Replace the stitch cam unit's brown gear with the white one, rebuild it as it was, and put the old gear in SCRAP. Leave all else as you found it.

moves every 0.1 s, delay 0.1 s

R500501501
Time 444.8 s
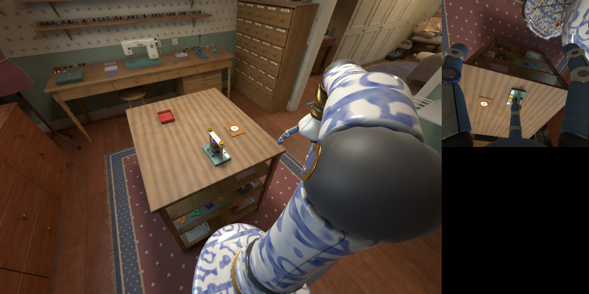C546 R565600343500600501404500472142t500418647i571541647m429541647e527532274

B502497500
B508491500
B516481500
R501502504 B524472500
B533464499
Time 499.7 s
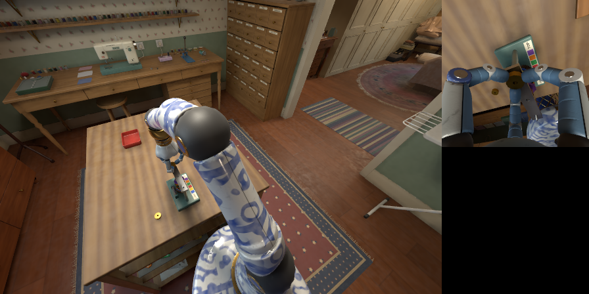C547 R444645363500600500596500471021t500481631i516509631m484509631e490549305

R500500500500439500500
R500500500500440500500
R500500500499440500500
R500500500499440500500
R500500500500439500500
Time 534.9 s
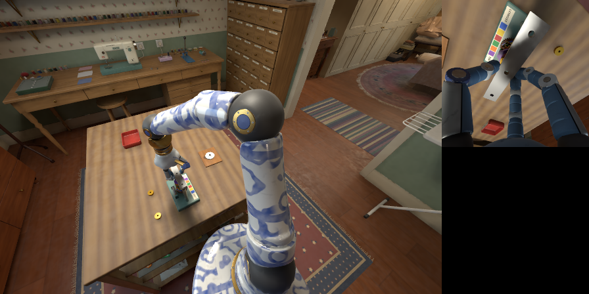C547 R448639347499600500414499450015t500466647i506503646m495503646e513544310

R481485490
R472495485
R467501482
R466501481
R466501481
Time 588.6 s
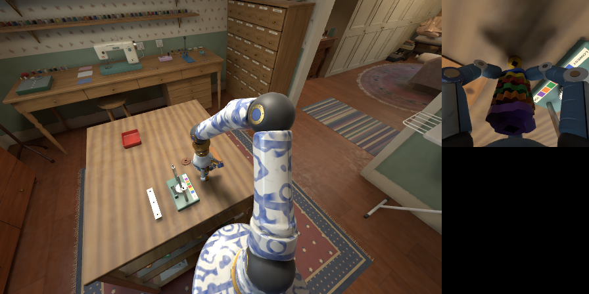C547 R478663367499600501413500451036t500470632i521512632m479512632e525552322

R500465500
R499466499e506489485
R492470494
R485476489i495495497
R477487484
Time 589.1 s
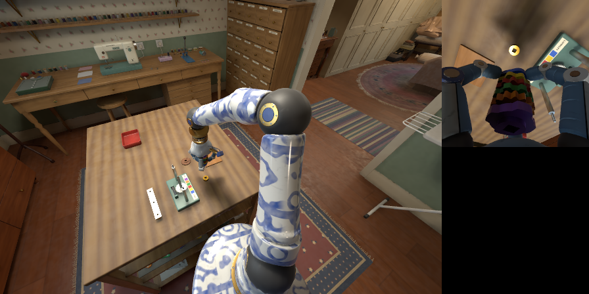C547 R476645366499600501413500451036t500470632i521512632m479512632e527546314

R472496481
R471501480
R471501479500499500500
R473501481
R476501483
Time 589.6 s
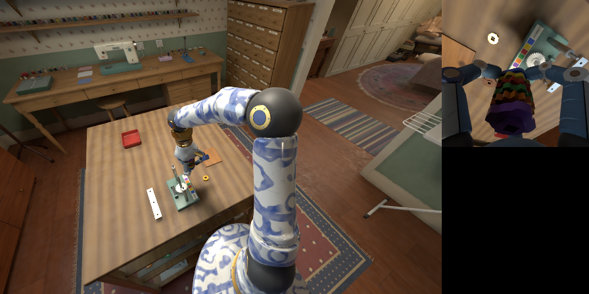C547 R463642357500600501413500451036t500470632i521511632m479512632e520544311

R480501486m505496498
R484500489
R488501492
R492501494
R496501497
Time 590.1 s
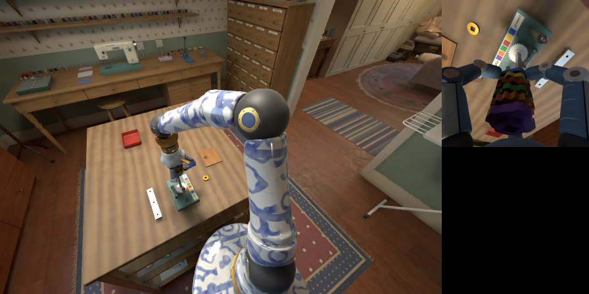C547 R453642350500600501413500450036t500470632i521511632m479512632e515545311

hold
hold
R500506499
R499511499500499500500
R498514499
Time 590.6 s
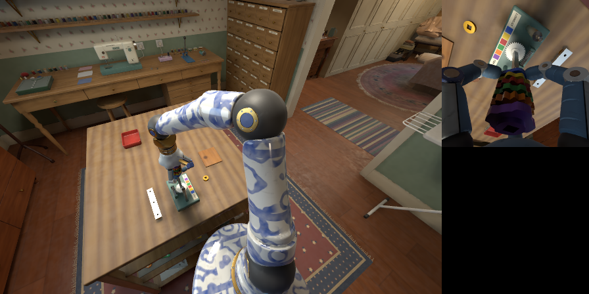C547 R451642349500600501413500450036t500470632i521511632m479512632e515545312

R499514499500499500500
R500513499
R500513500
R500514500
R500514500
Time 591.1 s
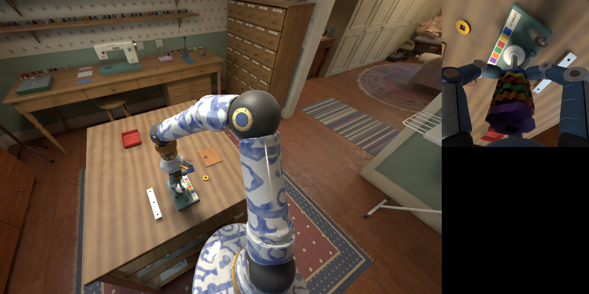C547 R451649349500600500414500449036t500470632i521511632m479512632e513547315

R500516500
R499519500t500505497i495497498m504496497
R500522500
R500522500
R500523500
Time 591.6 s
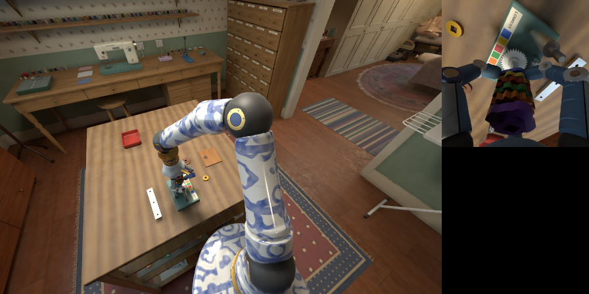C547 R451658349500600500414500449036t500470632i521511632m479511632e511550318

R499522500
R499519500
R500514500t500504498i496497498m503498498
R500508500t500502500i499499500m501499500
Rt500500501i500501500m499500500
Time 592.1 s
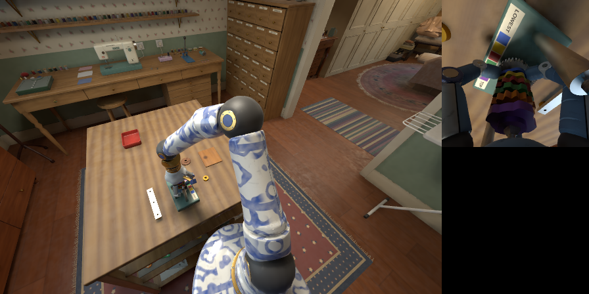C547 R451668349500600500414500449036t500469632i521511632m479511632e508554323

Rt500499501i501501500m499501500
Rt500498503i502501500m498501500
Ri502501500m498501500
Rt500499503i502501500m498501500
Rt500499502m498501500
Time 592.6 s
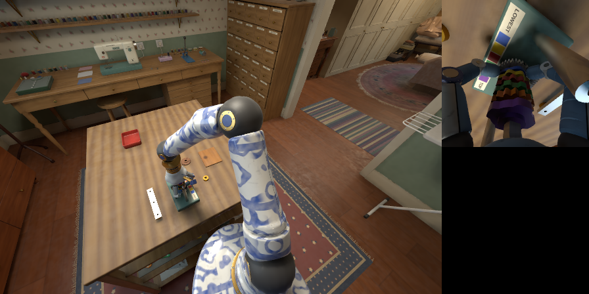C547 R451668349500600501414500449041t500467635i523513633m477512632e508554323

Rt500499501
Rt500499499
Rt500500497
Rt500499497
hold
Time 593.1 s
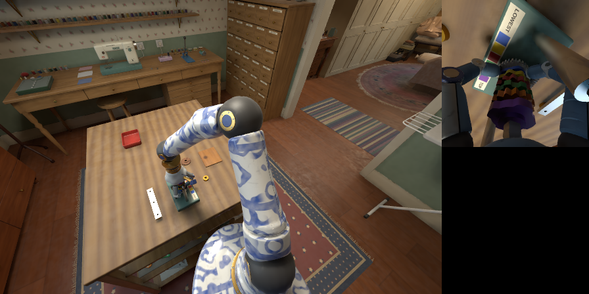C547 R451668349500600501414500449044t500467634i525513633m475513632e508554323

Rt500499503
Ri504503501m497503501
Rt500501501
Rm497503501
hold
